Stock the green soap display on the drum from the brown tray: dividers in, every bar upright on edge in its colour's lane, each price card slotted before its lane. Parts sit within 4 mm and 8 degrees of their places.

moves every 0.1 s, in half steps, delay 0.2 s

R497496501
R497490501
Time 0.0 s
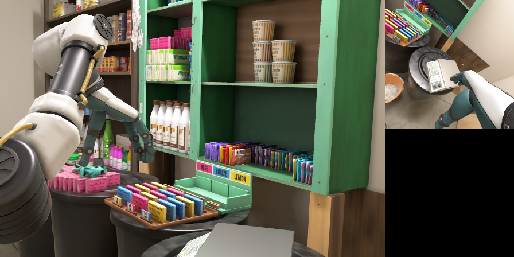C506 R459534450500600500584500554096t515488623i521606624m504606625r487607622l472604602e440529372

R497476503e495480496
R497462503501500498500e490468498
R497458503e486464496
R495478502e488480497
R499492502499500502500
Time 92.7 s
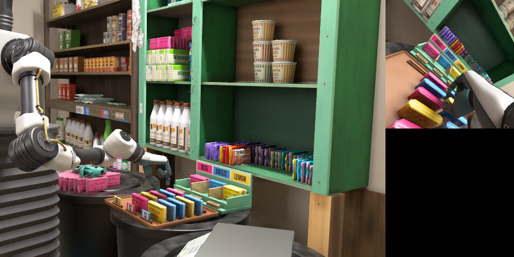C506 R466586608534594503577470556014t515526624i515567626m506543574r490540566l479539560e387544526

R435518483489502499500
R462516491
R481510498497500501500
R496504500
hold
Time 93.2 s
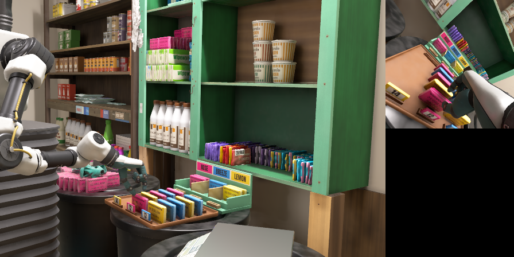C506 R452589604535594496578474557014t515526624i515567626m506543574r490540566l479539560e368547529

hold
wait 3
R500500504
R502500505
hold
hold
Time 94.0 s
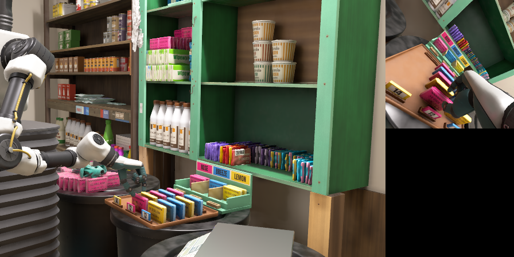C506 R452590604534594496578474557014t515526624i515567626m506543574r490540566l479539560e367547529

hold
R500502500
R500508500
R499518502
R498522504t500505500i500495500
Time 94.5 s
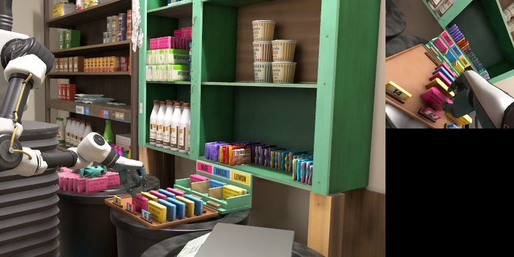C506 R452591604534594496578474557014t515526624i515567626m506543574r490540566l479539560e368547529

R499520502498500499500
R499512502t500505500i500494500
Rt500504500i501494500
R499500502t500504500i500499500
Rt500504499i501494498
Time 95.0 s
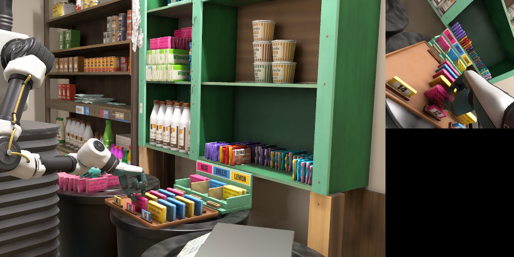C506 R452595604535594495578474557006t515531624i515562626m506543574r490540566l479539560e366549532

Rt501509497i502489496m500500497r500501498l500500498
Rt501513495i502484494r500500497l501500497
R499496502i502486495m500500497r500500497
R499484502t502514496i502486496m500500497r500500497l501501497
R501466503m500500497r500500497
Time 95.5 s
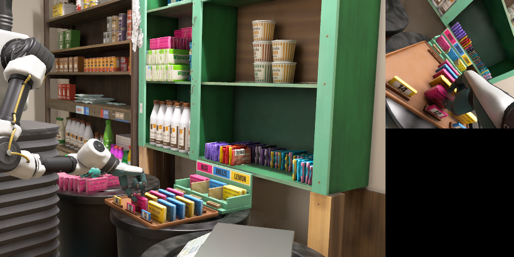C506 R452595604535594495578474557005t515532624i516560625m507543571r490540563l479539557e366549532

R502438505m500500497r500500497l500500498
R505416513m500500497r500500497l500500498
R515418529501500498500
R530438549502500496500t501515495m500500497r500501497l500501498
R546466572504500495500
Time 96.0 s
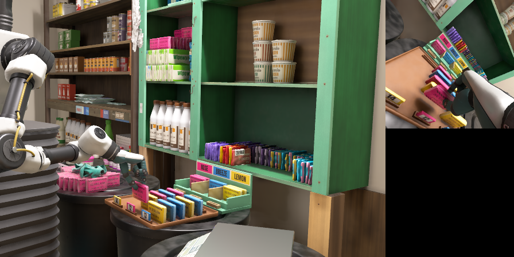C506 R454581606535594495578474557005t516532624i516560626m507544567r491540559l479540554e372548530

R558484590505500494500m500500497l500501498
R562496599505500494500m500501498r499501499
R565496603503500493500
R566498601503500493500
R565498598506500492500m500501499r500502499l500501500
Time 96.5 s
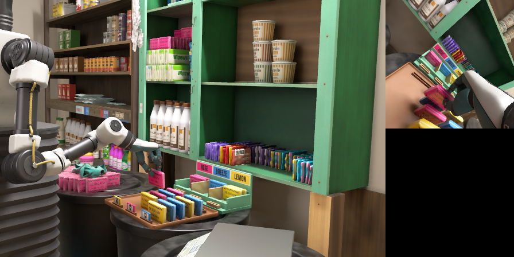C506 R468577628539592499576468556005t516532624i516560626m507545563r490541556l478541551e377563561

R565498598506500492500
R565496598506500492500
R563496597505500494500
R562498595505500494500
R553502582505500494500
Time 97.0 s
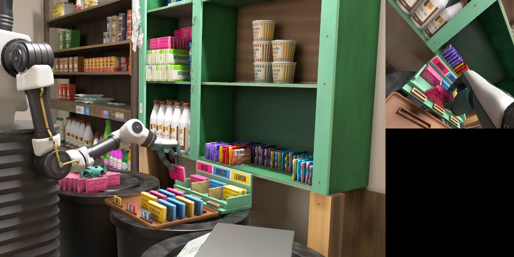C506 R485577653544590502574462555006t516532624i516560626m507546563r490543556l478542551e388563589

R540506562505500494500
R524508540
R510504520
R504500506501500498500
hold
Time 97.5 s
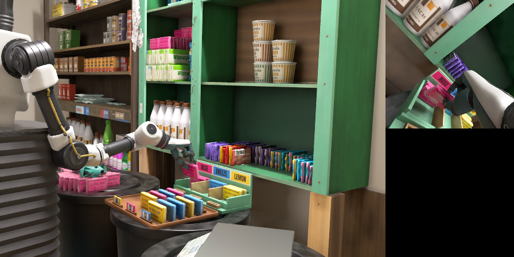C506 R495579668547588505573458554006t516532624i516560626m507546563r490543556l478542551e395559602

hold
hold
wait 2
R496496498
R495496496
hold
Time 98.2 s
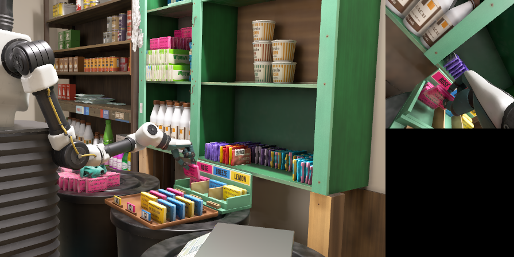C506 R495579668548588505573457554006t516532624i516560626m507546563r490543556l478542551e395559602

R496494498
hold
hold
R497498501499500497500
R497504501499502497500
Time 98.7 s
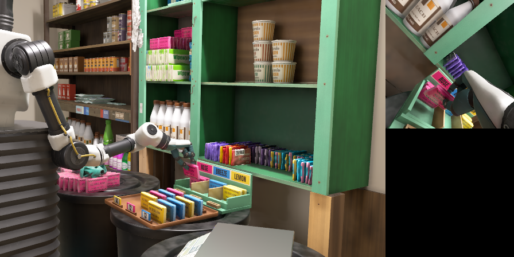C506 R495579668548588505573457554006t516532624i516560626m507546563r490543556l478542551e395559601

R497512501
R499520502
R501530503
R504538502
R504538502
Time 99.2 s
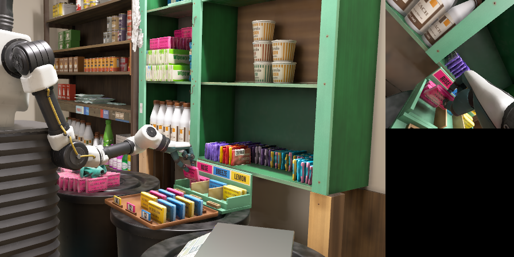C506 R495583668549587504573457553006t516532624i516560626m507546563r490543556l478542551e395559601

R503536503t501511497i501490497
R501526503t500504499i500497499
R501516503t500499500i500501500
Rt500497500i500503500
Rt500496500i500504500
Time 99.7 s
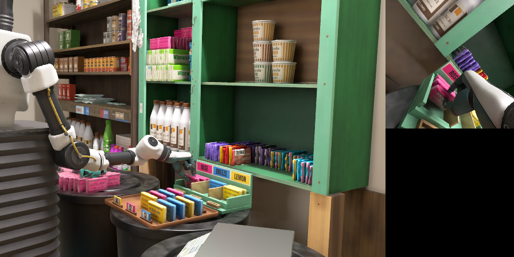C506 R497593669549587504573457553007t515531624i515561626m507546563r490543556l478542551e396559601

R496490498
R496484498t500499500
R497476501
R499470502t500499500i500503500m500500502r500499502l500499501
R495460497m500497504r500496503l500500503
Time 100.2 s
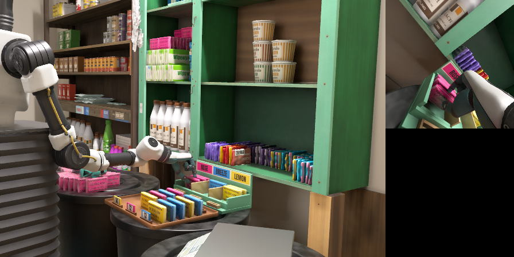C506 R497591669549587504573457553013t515528624i515565626m507546562r490543556l478542551e396559601

R489458491i500502500m500499506r500499505l500499504
R479468475499500502500m500500506r500499503l501497504
R471486458500498504500m500500503r500501505l501498505
R459496435499498506500m499500502
R450500418498498508500m499500502r500501503
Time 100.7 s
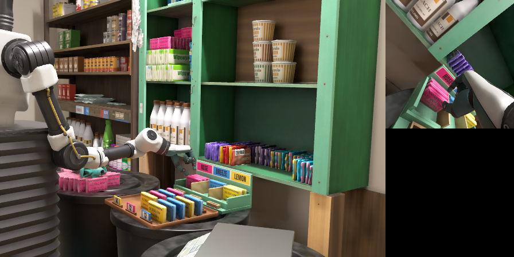C506 R494584666548588504573458553014t515527624i515568626m507544569r490541561l478539556e393561598

R443500408499498511500r500500502l500500501
R438502401499498511500m500500502l500500501
R437502398499498511500m500500502r500499501
R437504398499498511500m500500502r500499501
R440502400499498511500m500500502
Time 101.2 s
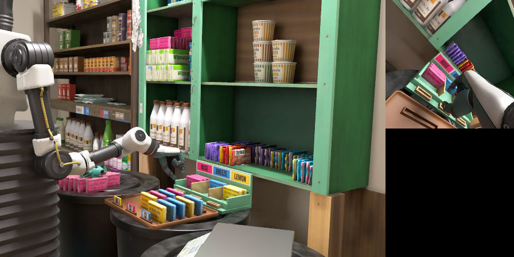C506 R481585644541591505575463555014t515527624i516568626m506544572r490541565l478539559e383564573

R440504402499498513500
R441504403499498511500
R446504411499498511500
R454510428498498508500
R466516449499500506500
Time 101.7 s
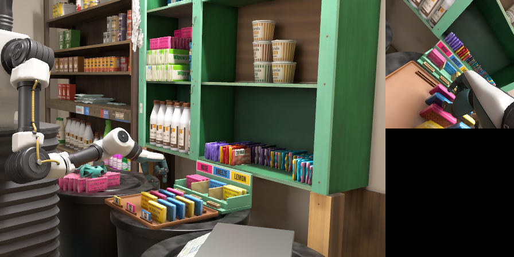C506 R466586619532595506577470556014t515527624i516568626m506544574r490540566l478539559e381553538

R479516473498500504500
R492508490
R498502499
hold
hold
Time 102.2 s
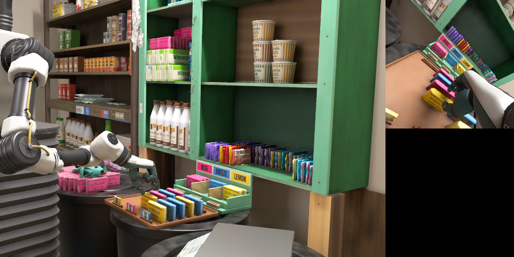C506 R459590609528596505578474557014t515527624i516568626m506544574r490540566l478539559e380545527

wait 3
R500498504
hold
hold
R499498502
hold
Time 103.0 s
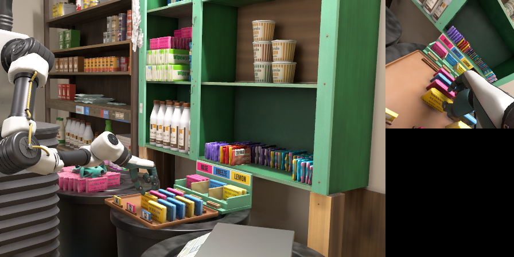C506 R460590609528596505578474557014t515527624i516568626m506544574r490540566l478539559e380546528

hold
R499502502
R499508502
R499518502
R499522502t500505500i500494500
R499520502
R499514502502500501500t500505500i500493500
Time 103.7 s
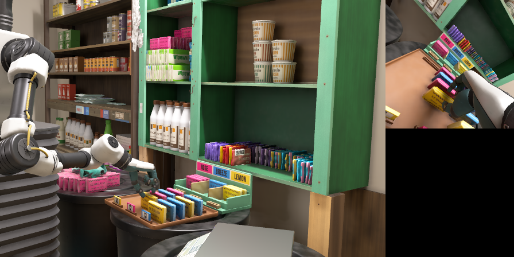C506 R460593609528596505578474557013t515528624i516567626m506544574r490540566l478539559e378548530

Rt500504500i501493500
Rt499500500i500497499
Rt500505498i501492497r500500499
Rt501511496i502488495m500500497r500500497l501500497
Rt501516495i502486495
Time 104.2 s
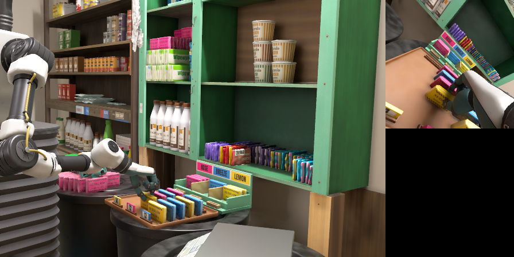C506 R460595609528596506578474557006t515531625i516561626m506544574r490540566l478539559e378548530

R499496502m500500497r500500497
R499484502m500500497r500500497l501500498
R499466502t502515496m500500497l501500498
R503436503m500500497r500500497l500500498
R511416505m500500497r500500497l500500498
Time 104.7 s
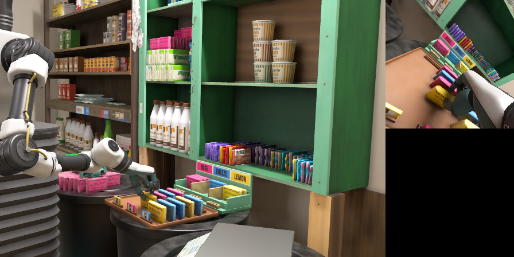C506 R460593609528596506578474557005t515532624i516560625m506544569r490540561l479539555e379547529

R531418510501500498500
R553440513502500496500m500500497r500501498l500501498
R580466522503500493500
R598484525503500493500m500500497r499501498
R610494529506500492500
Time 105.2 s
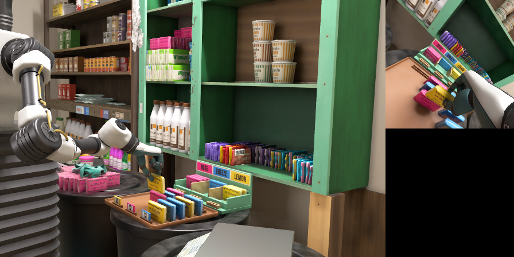C506 R470577612530595507577472557005t515532624i516560625m506544565r491541558l479540552e400536523

R615496529506500492500m500501498r499501499l500501499
R616498529506502492500
R615498529504502491500
R614498530504500491500r500502499l500501499
R612498529506500492500
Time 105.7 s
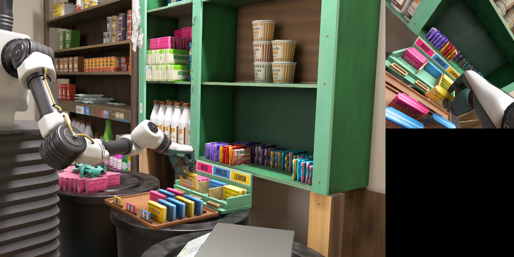C506 R499577619535593511576465555006t515532624i516560625m506545563r490542556l478541551e411544540

R605500526506500492500
R587504522504500491500
R561506517503500493500
R537508510
R515504505
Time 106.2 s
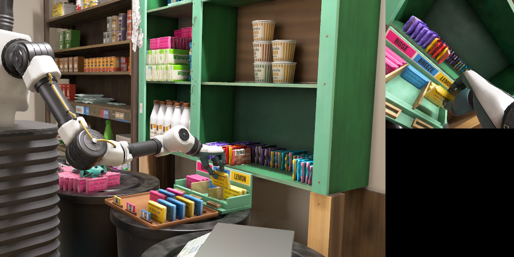C506 R524578625541590515574458553006t515532624i516560625m506545563r490543556l478542551e420548560

hold
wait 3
R496496498
hold
hold
hold
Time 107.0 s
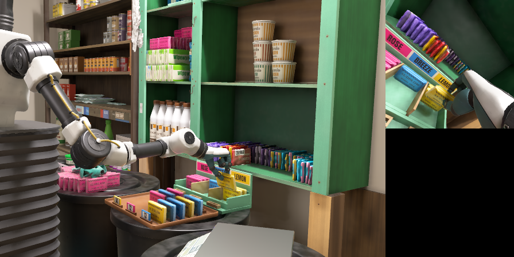C506 R526579625541590515573457553006t515532624i516560625m506545563r490543556l478542551e421548562

R496496498497500501500
R496500498496502505500
R497506501
R499514502
R501524503
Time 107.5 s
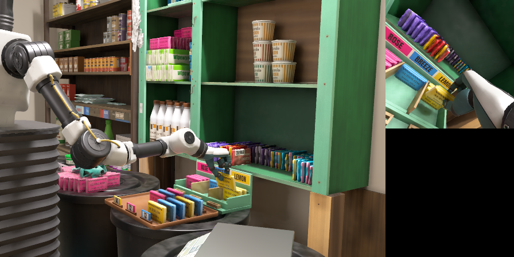C506 R526580625540591513574460553006t515532624i516560625m506545563r490543556l478542551e421548563

R503532503
R502538505
R503538503
R501530503t502515495i502488496
R501518503
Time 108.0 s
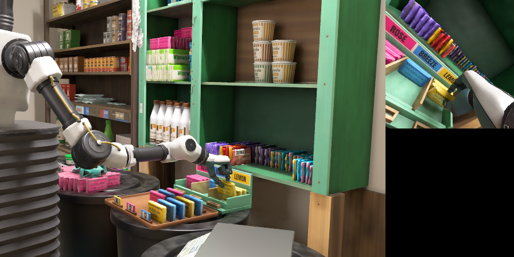C506 R527589626539591513575460553006t515532624i516560625m506545563r490543556l478542551e420550569

R499508502
R499502502t501511496i501491497
R500498500t500504499i500497499
R501496503t500499500i500501500
Rt500497500i500503500
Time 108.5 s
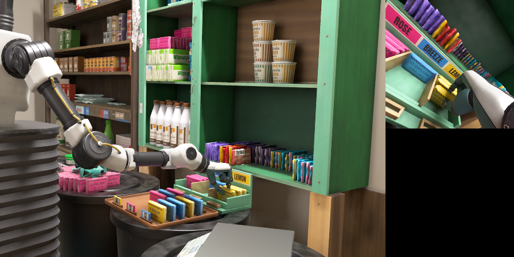C506 R528593627539591513575460553006t516532624i516560625m506545563r490543556l478542551e420550571

R497494501t500497500i500503500
R496490498
R495482497
R498474499i499502500
R498470499t500498500i499503500m500500502r500499501l500499501
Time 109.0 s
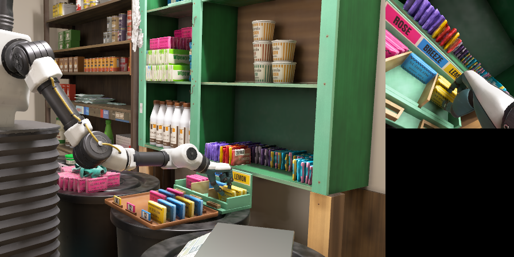C506 R528593627539591513575460553011t515528624i516563625m506545563r490543556l478542551e420550571

R494462499i500503500r500499502
R485460495m500499505r500498506l501498505
R469468490499500502500m500498508r500499504l501499503
R452484489497500503500m500500505r500497504l501499506
R427496486496500505500m500501504r500499505
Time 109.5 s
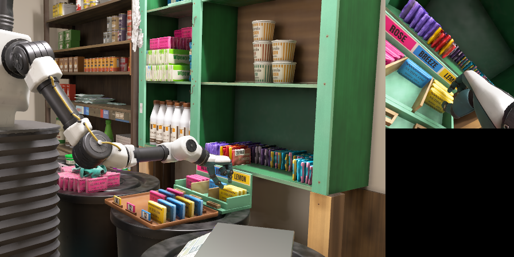C506 R526585626539591513575460553014t515526624i515567625m506544566r490541560l478540554e420549565

R406500483496498505500m500500502l501499504
R391502478497498505500m500500502r500501503l500500502
R385504478497498507500m500500502l500500501
R382504479496500509500m500500502
R384504480495500506500
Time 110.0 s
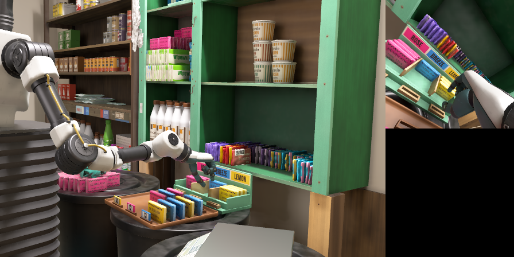C506 R505585622536593511576464555014t515526624i515567625m507544572r490540565l479539559e408550548

R384504480495500506500
R388504479495498506500
R400508483497498507500
R418514487497498507500
R444518492
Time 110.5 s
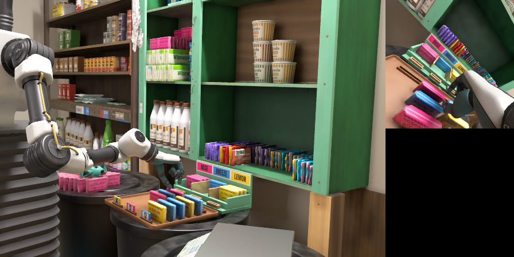C506 R477586616531595507577471557014t515526624i515567625m507544574r490540566l478539560e392549535

R469516495
R489508499
hold
hold
hold
